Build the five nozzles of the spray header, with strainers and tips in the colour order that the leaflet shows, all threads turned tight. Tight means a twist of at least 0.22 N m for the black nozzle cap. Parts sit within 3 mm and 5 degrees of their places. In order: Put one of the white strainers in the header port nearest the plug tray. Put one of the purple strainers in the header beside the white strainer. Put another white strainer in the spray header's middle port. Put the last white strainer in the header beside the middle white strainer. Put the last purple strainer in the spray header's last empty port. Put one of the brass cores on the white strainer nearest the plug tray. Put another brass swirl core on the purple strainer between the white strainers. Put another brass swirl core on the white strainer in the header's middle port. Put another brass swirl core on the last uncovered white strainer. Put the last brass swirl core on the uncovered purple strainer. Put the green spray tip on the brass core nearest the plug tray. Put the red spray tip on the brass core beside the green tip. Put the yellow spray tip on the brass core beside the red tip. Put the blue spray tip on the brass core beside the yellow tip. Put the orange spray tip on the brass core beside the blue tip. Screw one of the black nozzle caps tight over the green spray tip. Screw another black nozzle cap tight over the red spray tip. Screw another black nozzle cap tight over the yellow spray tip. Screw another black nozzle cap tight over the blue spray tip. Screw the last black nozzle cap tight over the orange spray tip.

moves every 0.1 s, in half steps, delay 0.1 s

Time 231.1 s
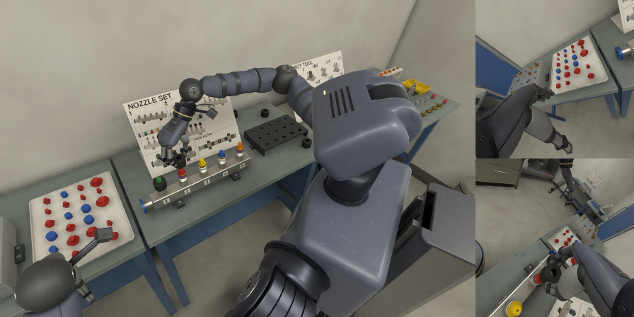C544 R452644396500600500437500423033t515521624i524569625m506569625r490543556l478542551e539599444 L409648302500600500583500444096t515512623i521394624m504394625r487393622l472396602e458644228

hold
hold
hold
hold
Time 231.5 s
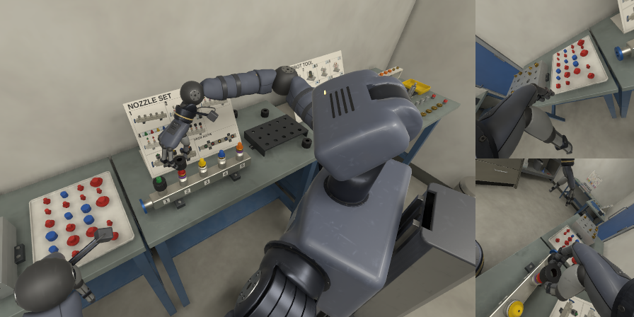C544 R452645396500600500436500423033t515521624i524569625m506569625r490543556l478542551e539599445 L409648302500600500583500444096t515512623i521394624m504394625r487393622l472396602e458644228

hold
R500508500
R500518500
R500528500
R500532500
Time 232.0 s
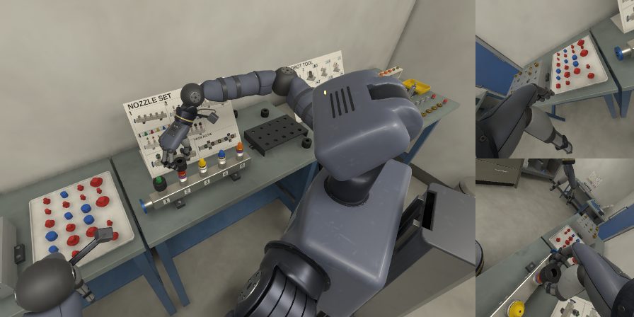C544 R452648396500600500436500423033t515521624i524569625m506569625r490543556l478542551e539601445 L409648302500600500583500444096t515512623i521394624m504394625r487393622l472396602e458644228

R500534500i498490498m500491498r500501500
R500532500e496512500
R500528500e498506500
R500520500
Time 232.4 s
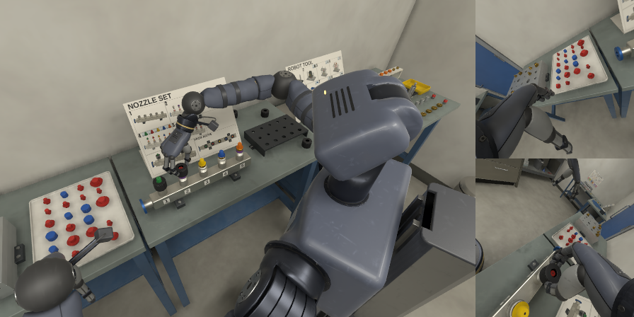C544 R452655396500600500437500423033t515521624i523570625m506569626r490543556l478542551e538604445 L409648302500600500583500444096t515512623i521394624m504394625r487393622l472396602e458644228

R502514500
R502512500
R500508500
R500506500
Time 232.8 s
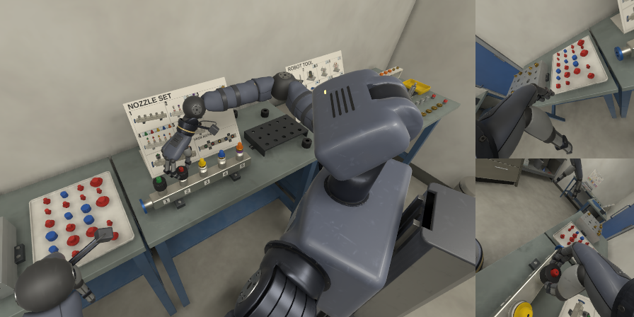C544 R452658395500600500436500423033t515521624i523570625m506570626r490543556l478542551e538605445 L409648302500600500583500444096t515512623i521394624m504394625r487393622l472396602e458644228

R502504502
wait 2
R502504502500520498500
R502504500500542498500e518462503
R502504502500558500500
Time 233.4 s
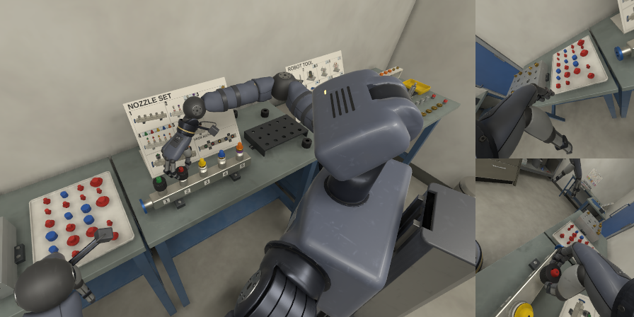C544 R452658395500600500433500426033t515522624i523570625m506570626r490543556l478542551e539604445 L409648302500600500583500444096t515512623i521394624m504394625r487393622l472396602e458644228

R502504502500566500500e512430490
R502502502500568500500
R502504502500568500500e495446480
R502504500500570500500e492488492
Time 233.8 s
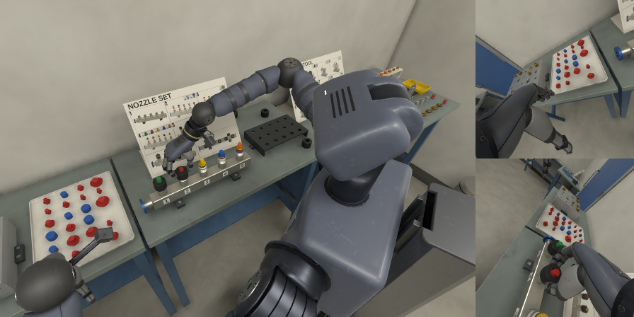C544 R452658395500600500405500469033t514522624i523570625m506570626r490543556l478542551e541588443 L409648301500600500583500444096t515512623i521394624m504394625r487393622l472396602e458644228

R502502500500572500500e480522497
R502502502500584498500
R502502500500596498500
R502502500502602500500
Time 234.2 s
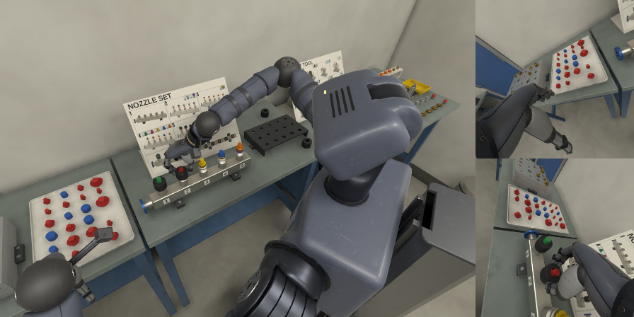C544 R452658396500600499403501525033t515522624i524570625m506570626r490543556l478542551e535590439 L409648302500600500583500444096t515512623i521394624m504394625r487393622l472396602e458644228

R502502500502604500500e428486440
R502502500502604500500
R502502500500604500500
R500500500500604498500e434502430
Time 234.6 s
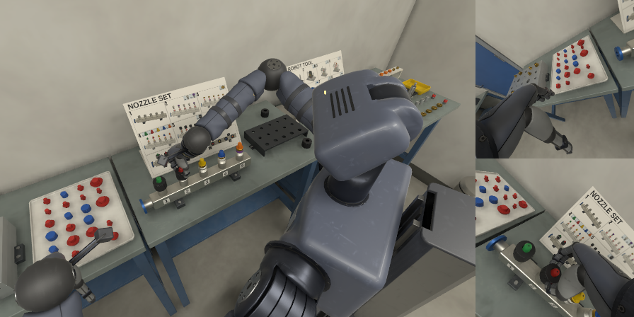C544 R452658396499600500446500584033t514522624i524570625m506570626r490543556l478542551e521589427 L409648302500600500583500444096t515512623i521394624m504394625r487393622l472396602e458644228

R500500500500604498500e440500428
R500500498502604500500
R500500498502600500500
R500500498500586500500
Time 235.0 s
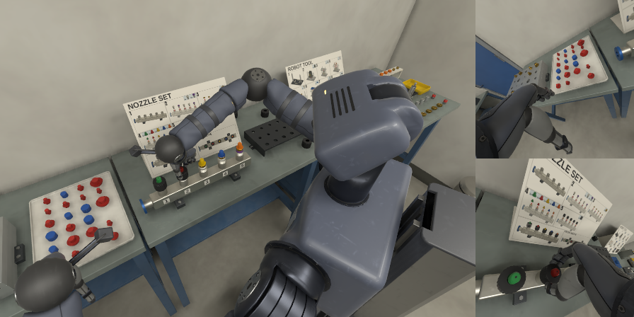C544 R452658396499600500519500598033t514522624i523570625m506570626r490543556l478542551e509592414 L409648302500600500583500444096t515512623i521394624m504394625r487393622l472396602e458644228

R500500498498568500500e475546479
R502500498500538500500
Rm500490496
R500500500500502500500
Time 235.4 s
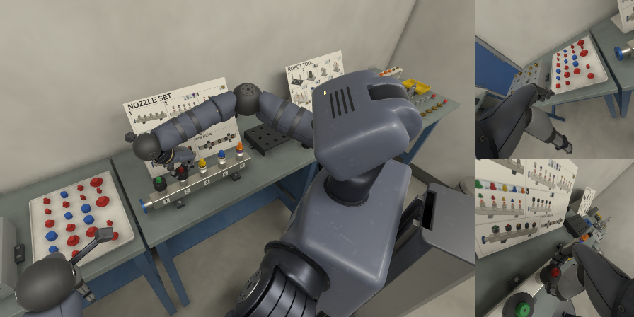C544 R452658396500600501556500583033t514522624i523570625m506570626r490543556l478542551e506598411 L409648302500600500583500444096t515512623i521394624m504394625r487393622l472396602e458644228

hold
hold
R500500498500498500500t502514497i499492498m500493498
R500500498500496500500t501505499i500497499m500497499
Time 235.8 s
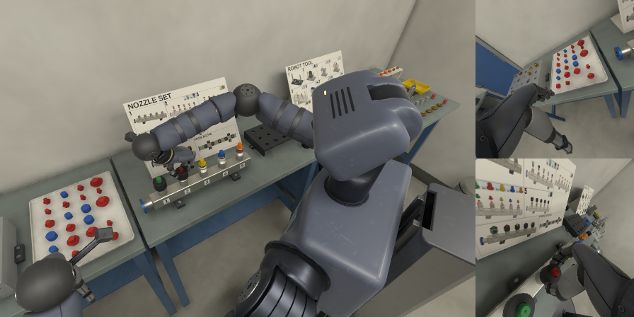C544 R452658396500600500557500582033t514522624i523570625m506570625r490543556l478542551e506598411 L409648302500600500583500444096t515512623i521394624m504394625r487393622l472396602e458644228

Rt500499500i500501500m500501500
R500500500500496500500t500498500i500502500m500502500
R500500500500478500500t499496500i499503500m500503500
R500500500500454500500t499496500i500504500m500504500e516462511
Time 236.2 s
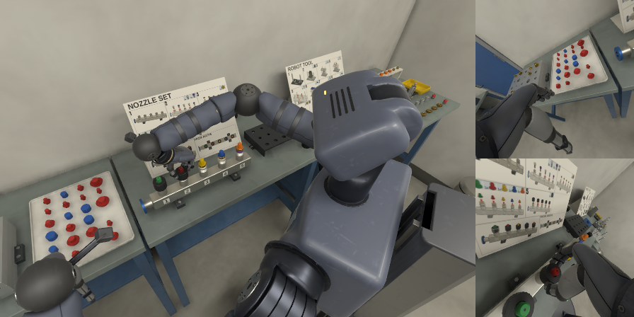C544 R452658395500600500553500585038t515520624i524572626m506572626r490543556l478542551e507597412 L409648302500600500583500444096t515512623i521394624m504394625r487393622l472396602e458644228

R500498500500426500500t500494500i500506500m500507499r500498503l500498504e528434515
R502498502500404500500t501497500m500505500r500499503l500499503e541438533
R502500500500394500500m500503500r500498507l501498506
R500500502498394500500r500499503l501499503
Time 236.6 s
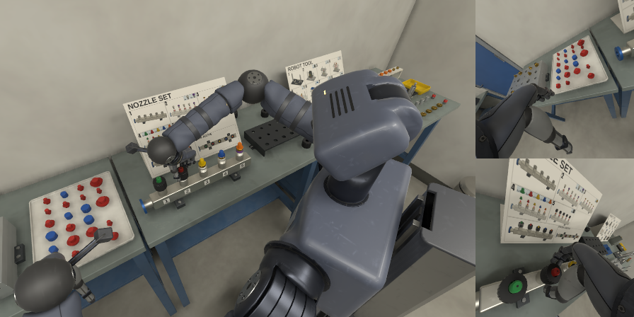C544 R452658395500600500507500600048t514515624i524577626m506578625r490542558l478540553e512587416 L409648301500600500583500444096t515512623i521394624m504394625r487393622l472396602e458644228

R500500502498394500500r500500502l500500502
R500498500500392500500r500500502l500500502
R502498500500392500500
R502498500500394500500e574514564
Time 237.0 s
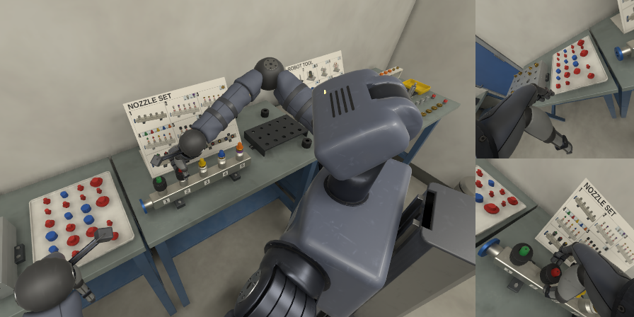C544 R452658395501600500427500568049t515515624i524578625m506579626r490541563l478540557e528587434 L409648302500600500583500444096t515512623i521394624m504394625r487393622l472396602e458644228

R500500502498400502500r500500502l500500502
R498500502498406500500
R498500502498416500500e541520531
R498498502498424500500r500499501l501500501
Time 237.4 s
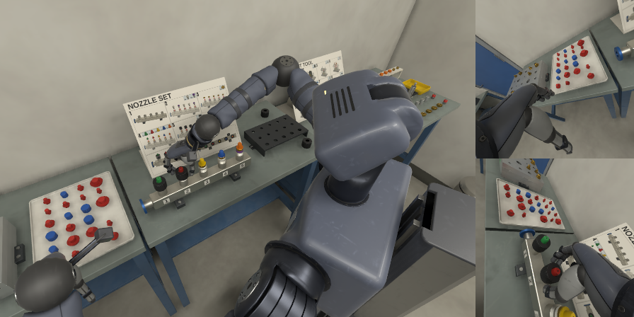C544 R452658395501600501400501502049t515515624i524578625m506579626r490541565l478539559e540590443 L409648302500600500583500444096t515512623i521394624m504394625r487393622l472396602e458644228

R498498502498430500500e517520515
R498500502498430500500
R500502502498430500500
R500502502498428500500
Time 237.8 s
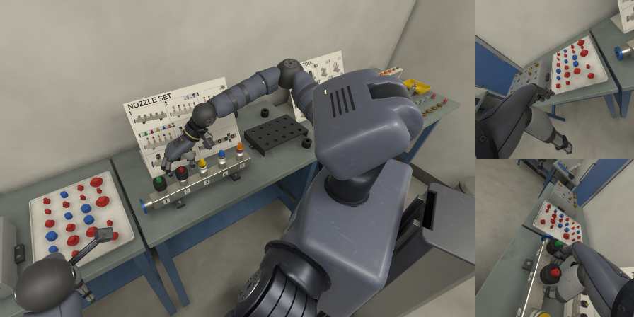C544 R452658395501600500413501452049t515515624i524578625m506579626r490540566l479539560e541598446 L409648302500600500583500444096t515512623i521394624m504394625r487393622l472396602e458644228

R500500500500422500500
R500500500500410500500e457546481
R500500500500402500500
R498500498500396502500
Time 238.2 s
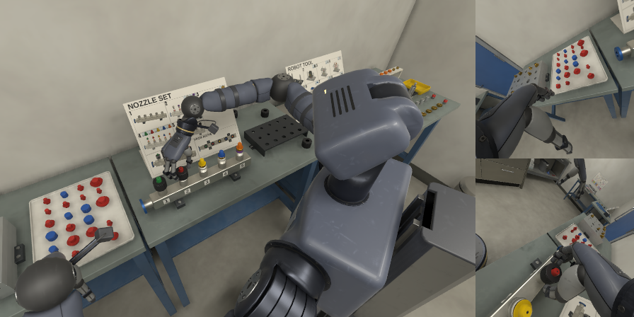C544 R452658396501600500456500410049t515515624i524578625m506579626r490540566l479539560e533609442 L409648302500600500583500444096t515512623i521394624m504394625r487393622l472396602e458644228

R498500498500392500500e414518435
R500500500500390500500
R500500500502398500500
R500502498502414500500e438492426
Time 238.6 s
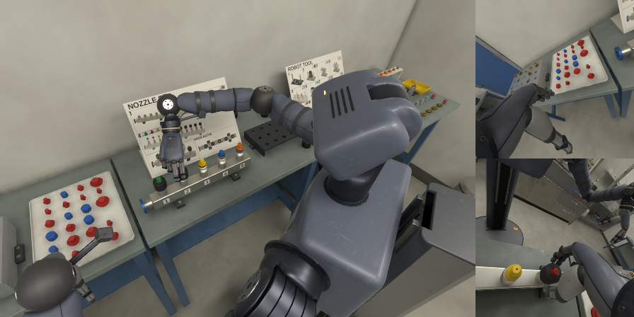C544 R452658396499600499532499405049t515515624i524578625m506579626r490540566l479539560e516612427 L409648302500600500583500444096t515512623i521394624m504394625r487393622l472396602e458644228

R500500500504438500500
R502498502504468500500
hold
hold
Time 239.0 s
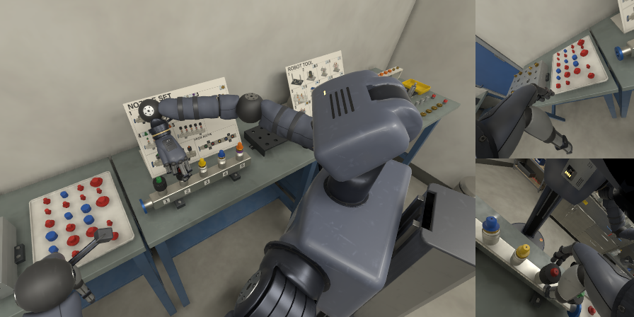C544 R452658395500600499564500423049t515515624i524578625m506579626r490540566l479539560e510610420 L409648301500600500583500444096t515512623i521394624m504394625r487393622l472396602e458644228

hold
Rt500505500i500495500m500495500
R498500500500502500500
R500500500500504500500t500505500i500495500m500495500
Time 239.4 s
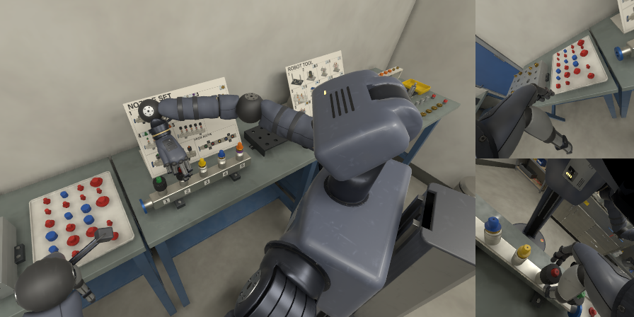C544 R452658395500600500564500423045t515517624i524576626m506577626r490540566l479539560e510610420 L409648302500600500583500444096t515512623i521394624m504394625r487393622l472396602e458644228

Rt500504500i500495500m500495500
Ri500495500m500495500
R500500500500502500500t500498500i500495500m500494500
Rt500502499i500498499m500498499
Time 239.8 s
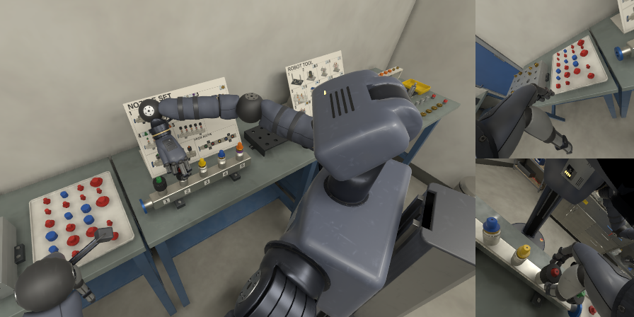C544 R452658395500600500563500422037t515520624i524571626m506571626r490540566l479539560e510610421 L409648302500600500583500444096t515512623i521394624m504394625r487393622l472396602e458644228

R500500502500508500500t501511498i499495499m500496498r500500498l500500498
R500500502500526500500t502520496i499492498m500493497r500500497
R500500502500546500500t502521496i499491498m500491497l501500497
R500500500500574500500i499489498m500490497r500500497l501500497e556502562
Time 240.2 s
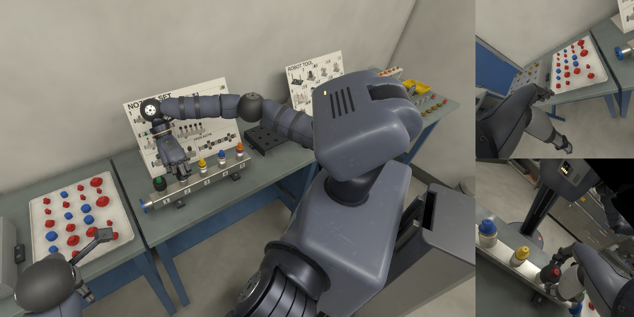C544 R452658396500600500552500414034t515521624i524570625m506571625r490540564l479539558e514611425 L409648302500600500583500444096t515512623i521394624m504394625r487393622l472396602e458644228

R500500500500596500500m500489497r500500497
R500500500500606500500l500500498e584490575
R500500502498608502500r500500497l500500498
R500500502500606502500
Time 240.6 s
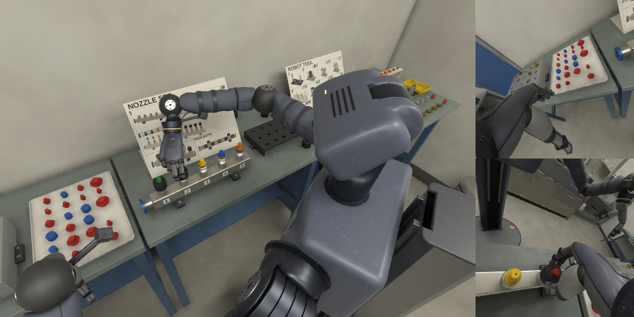C544 R452658395501600501485501401034t514522624i524569626m507570625r490540561l479539555e530609440 L409648302500600500583500444096t515512623i521394624m504394625r487393622l472396602e458644228

R500500502500602502500i498490497r500501497l500501498e567456538
R500500500498592502500e553430520
R500500502498580502500t503519495l500501498
R500500502500572500500
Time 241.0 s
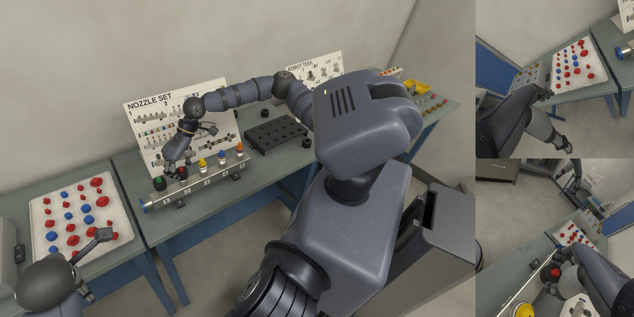C544 R452658395500600500424500435034t514522624i524569625m507570626r491541558l479540553e541597445 L409648302500600500583500444096t515512623i521394624m504394625r487393622l472396602e458644228

R500500502500570500500t503518496i498491498m499490497r499501499l500501498
R500500500500568500500t502513497i499493498m499492497
R502500500500568500500e489472484
R502500500500578500500r500501499e480516495
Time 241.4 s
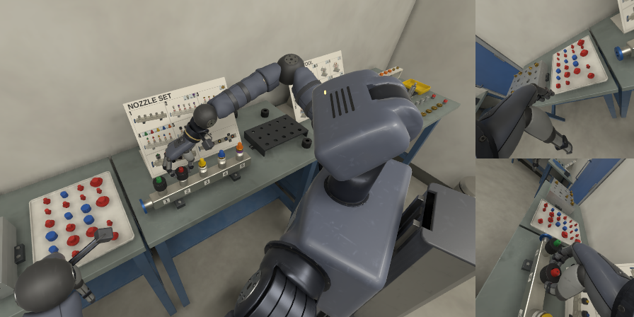C544 R452658395500600500402500479034t515522624i524570625m506571626r490542557l478541551e541587442 L409648302500600500583500444096t515512623i521394624m504394625r487393622l472396602e458644228

R500500500500590500500t502515497i499491498
R500500500500600500500t502517496i498490498m500490497r500502499
R500500500502604500500t502519496i498489498m500489497
R500500500502608500500
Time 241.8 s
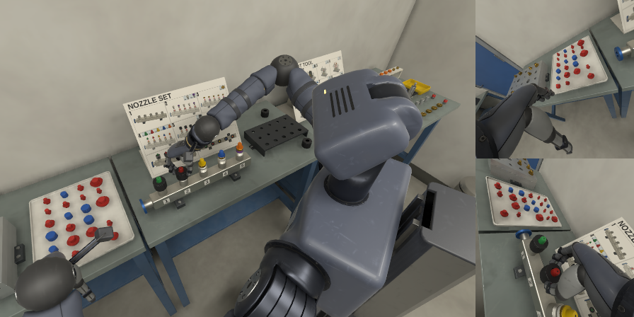C544 R452658396500600500410500544034t516522624i524570625m506571625r490543556l478542551e531587436 L409648302500600500583500444096t515512623i521394624m504394625r487393622l472396602e458644228

R500500500500608500500e426492432
R502500500500608500500t502520495
R502500500500610498500e434504426
R500500500500610498500t502517496i499492498m499492497e442508428
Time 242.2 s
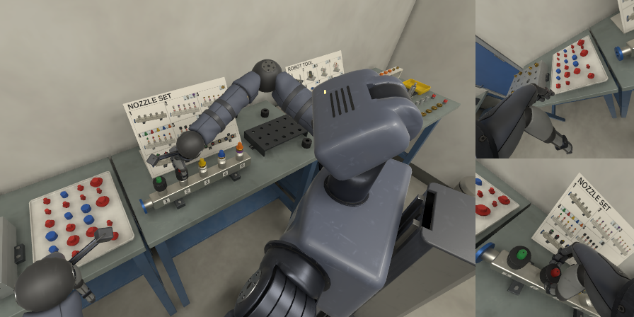C544 R452658396499600500468500595034t515521624i524569626m507570626r490543556l478542551e516587422 L409648302500600500583500444096t515512623i521394624m504394625r487393622l472396602e458644228

R500500500500608500500t502519496i499491498m499491497
R502500498500596500500t503520495
R500500498500580500500e467548471
R500500500500554500500i498490497m500490496e480548489
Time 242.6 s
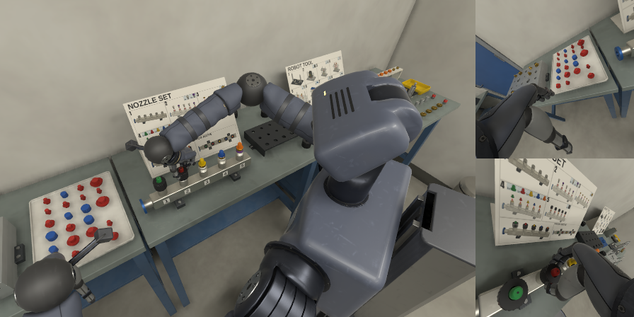C544 R452658396500600500541500591034t515522624i524569626m506570626r490543556l478542551e507594412 L409648302500600500583500444096t515512623i521394624m504394625r487393622l472396602e458644228

R502500500500526500500
Rt502516497i499491498m500491497
Rt501514498i499493499m500493498
hold
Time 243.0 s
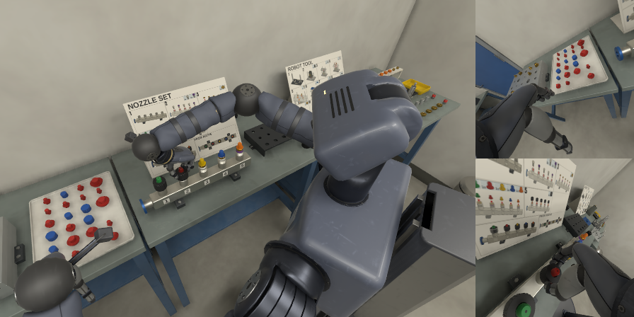C544 R452658396500600500557500582034t516521624i524570626m506570625r490543556l478542551e506597411 L409648302500600500583500444096t515512623i521394624m504394625r487393622l472396602e458644228

Rt500507499i499496499m500497499
R500500500500498500500t500500499i500500499m500499500
R500500500500496500500t500499500i500501500m500501500
Rt500498500i500502500m500502500
R500500500500488500500t500497500i500504500m500504500
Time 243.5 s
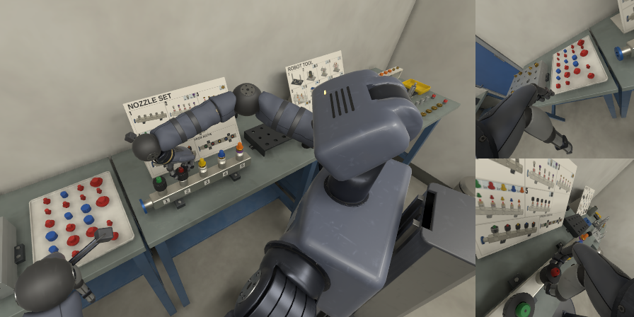C544 R452658396500600500555500583037t516519624i524571626m506571626r490543556l478542551e506597411 L409648302500600500583500444096t515512623i521394624m504394625r487393622l472396602e458644228

R500500500500468500500t500494500i500507500m500507500r500499502l500499501e510476508
R500500500500440500500t500496500r500498505l501497503e521460517
R502498500500414500500t500498500r500499504l500498505
R502498500500398500500r500498506
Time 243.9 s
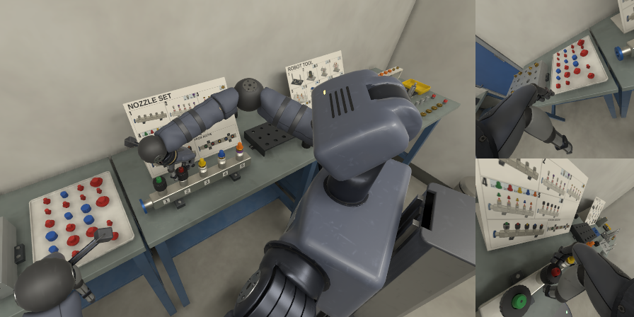C544 R452658395500600500526500596049t516515624i524578626m506578626r490542559l479540553e510591416 L409648302500600500583500444096t515512623i521394624m504394625r487393622l472396602e458644228

R502500502500392500500r500499505l500500502
R500500502500392500500l500501503
R500500500500392500500
R500498500498392500500r500500502e572498566
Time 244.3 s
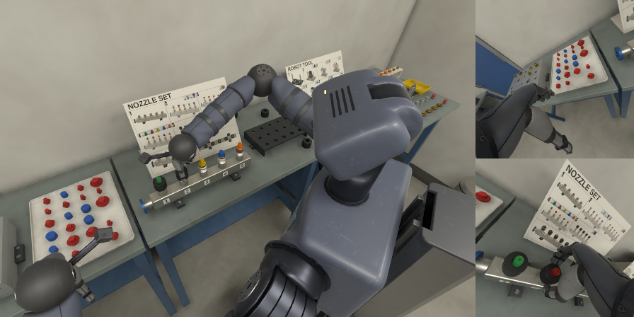C544 R452658396500600500450500586049t516515624i524578626m506579626r490541564l478540557e523589430 L409648302500600500583500444096t515512623i521394624m504394625r487393622l472396602e458644228

R502500500498394500500l501500501
R502500502500396500500
R500500502498400500500l501499501e562524548
R498498502498408500500
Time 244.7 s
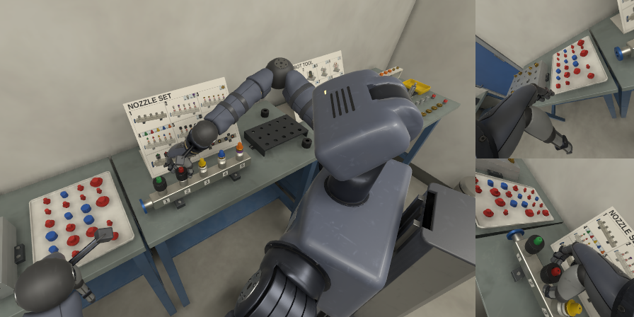C544 R452658395501600501403501526049t515515624i524578626m506579626r490541566l479540558e537591441 L409648302500600500583500444096t515512623i521394624m504394625r487393622l472396602e458644228

R498500502498416502500
R498500502498424502500l500500501
R498500502498426500500
R498500502498428500500e494534504
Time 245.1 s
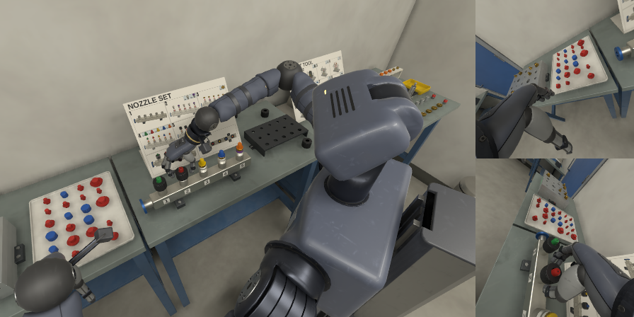C544 R452658395500600501406500466049t516515624i524578626m506579626r490541566l479539559e542598446 L409648302500600500583500444096t515512623i521394624m504394625r487393622l472396602e458644228

R500502500498428500500
R500500500500424500500
R500502500500412500500e457552483
R500500500500404500500
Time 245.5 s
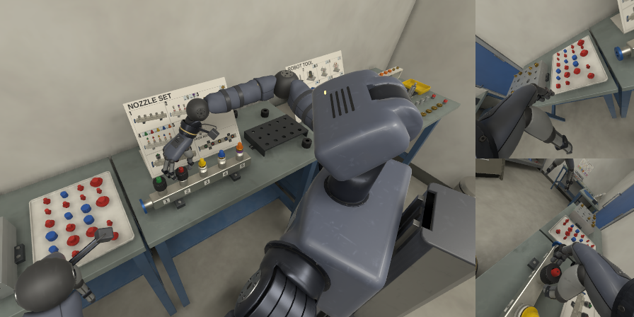C544 R452658396500600500438500422049t516515624i524578626m506579626r490541566l479539560e537607445 L409648302500600500583500444096t515512623i521394624m504394625r487393622l472396602e458644228

R500500500500396500500
R500500500500392500500e416518439
R500500498500392500500 Le498506506
R500500498502396500500
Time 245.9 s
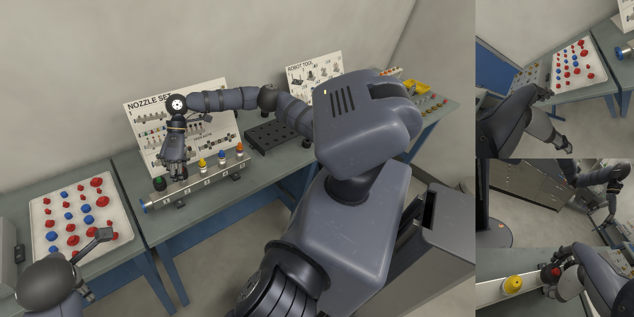C544 R452658396500600499509499400049t516515624i524578626m506579626r490541566l479539560e521612433 L409648302500600500583500444096t515512623i521394624m504394625r487393622l472396602e458644228

R500500500502410500500
R500500500504432498500e448488436
R500500502504462498500
hold
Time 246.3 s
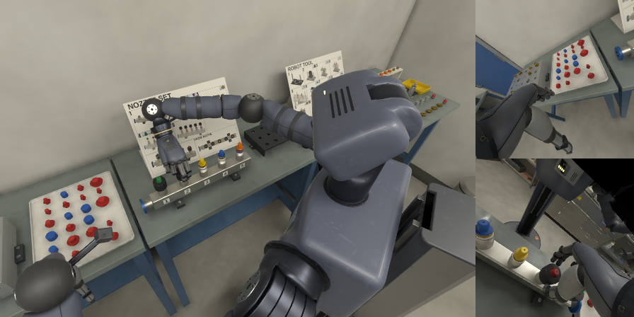C544 R452658395500600499562499422049t516515624i524578626m506579626r490541566l479539560e510611420 L409648302500600500583500444096t515512623i521394624m504394625r487393622l472396602e458644228

hold
hold
hold
Rt499501500i500498500m500498500
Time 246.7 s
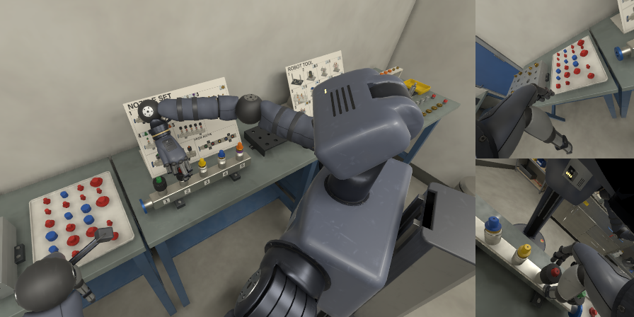C544 R452658396500600500564500423049t516515624i524578626m506579626r490541566l479539560e510611420 L409648302500600500583500444096t515512623i521394624m504394625r487393622l472396602e458644228

R500500500500502502500t499505500i500494500m500494500
hold
R502500500500502500500t500505500i500494500m500494500
Rt500504500i500494500m500494500
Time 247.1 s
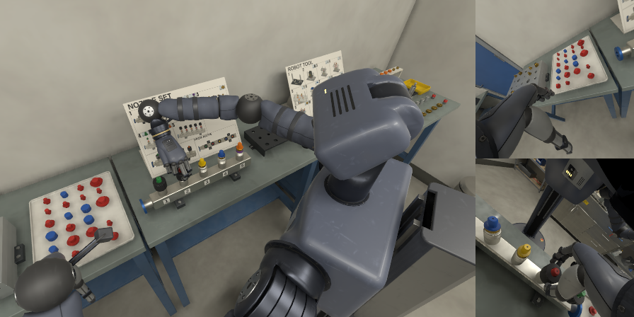C544 R452658396500600500563500422039t515519624i524573626m506573626r490541566l479539560e510611420 L409648302500600500583500444096t515512623i521394624m504394625r487393622l472396602e458644228

R500500500500502500500t500504500i500494500m500494500
Rt500501500i499498499m500498499
R500500502500504500500t501508499i499495499m500496498r500500499l500500499
R500500502500508500500t501516497i498492498m500493497r500500497l500500497
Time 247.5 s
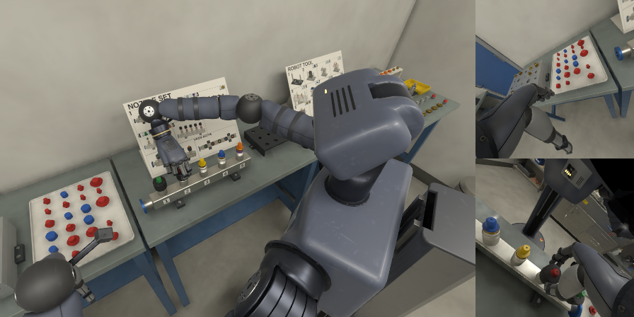C544 R452658395500600500562500421036t515520625i524571626m506571626r490541566l479539560e510611421 L409648302500600500583500444096t515512623i521394624m504394625r487393622l472396602e458644228

R500500502500526500500t502521495i499489497m500490496l501500497
R500500500500546500500t502519495r500500497
R500500500500574500500t503520495i499488497m499488496r500500497l501501498e552502560
R500500502500596500500l501500498
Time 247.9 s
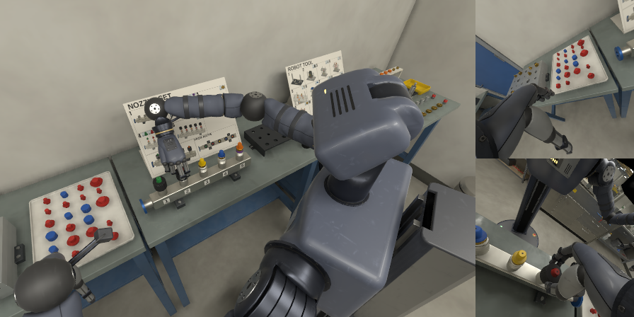C544 R452658395500600501533501406033t515522624i525570625m506570625r490540562l479540556e517612429 L409648302500600500583500444096t515512623i521394624m504394625r487393622l472396602e458644228

R500500502500606502500r500500497l500500498e585492577
R500500502500608502500m500489497r500500497l500500498
R500500502498608502500
R500498502498606502500t502520495r500501497l500501498e569446538
